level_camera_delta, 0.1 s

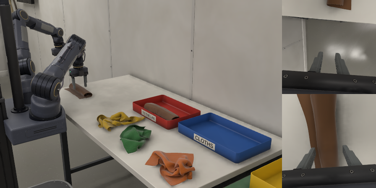R -412 660 2081, 0 100 0, 84 -1 55, 68. L -562 562 2297, 8 100 6, -83 10 -55, 30. Base. Camera 1504, -1 33 94, 100 2 0

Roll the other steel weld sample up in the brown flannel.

R500508500500500500500 L500500500 B500500500
